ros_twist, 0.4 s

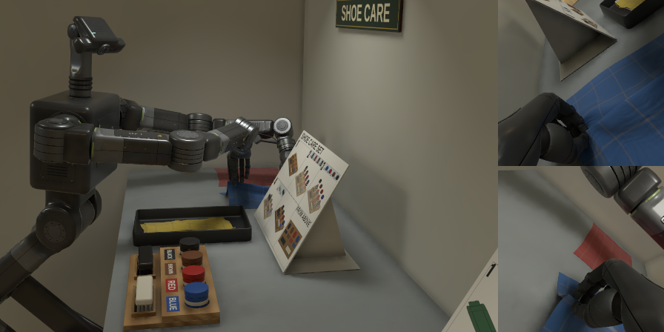R 442 246 62, -1 3 -100, -25 97 3, 1, tips 15 40 125, 21 56 125, 4 55 125, -12 50 122, -28 52 109. L 622 294 16, 1 -2 -100, -34 94 -2, 0, tips 15 -44 122, 19 -58 124, 4 -57 123, -13 -56 122, -27 -59 110. Base. Camera 634 -1601 602, -7 96 -25, 100 8 0

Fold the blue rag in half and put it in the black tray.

right_twist: {linear: {x: 0.000, y: 0.000, z: 0.000}, angular: {x: 0.00, y: 0.00, z: 0.00}}
right_gripper: {position: 0.000}
right_thumb: {thumb_x: 0.000, thumb_y: 0.000, thumb_z: 0.000}
right_index: {index_x: 0.000, index_y: 0.000, index_z: 0.000}
right_middle: {middle_x: 0.000, middle_y: 0.000, middle_z: 0.000}
right_ring: {ring_x: 0.000, ring_y: 0.000, ring_z: 0.000}
right_little: {little_x: 0.000, little_y: 0.000, little_z: 0.000}
left_twist: {linear: {x: 0.001, y: -0.002, z: 0.015}, angular: {x: 0.00, y: 0.00, z: 0.00}}
left_gripper: {position: 0.000}
left_thumb: {thumb_x: -0.001, thumb_y: 0.008, thumb_z: 0.009}
left_index: {index_x: 0.002, index_y: 0.000, index_z: 0.001}
left_middle: {middle_x: 0.000, middle_y: 0.000, middle_z: 0.000}
left_ring: {ring_x: 0.000, ring_y: 0.002, ring_z: 0.000}
left_little: {little_x: 0.000, little_y: 0.003, little_z: 0.000}
cmd_vel: {linear: {x: 0.000, y: 0.000}, angular: {z: 0.000}}
